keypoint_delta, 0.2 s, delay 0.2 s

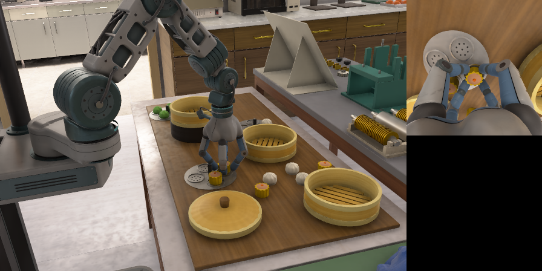R 31 557 1001, 0 100 0, 100 0 -9, 33, tips 0 -27 157, 27 0 157, 0 26 157, -26 0 157. Base. Camera 1306, -2 42 91, 100 5 0

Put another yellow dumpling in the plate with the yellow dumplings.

R500500500492500501508500499t500496500i503500500m500505500r497500500 B500500500
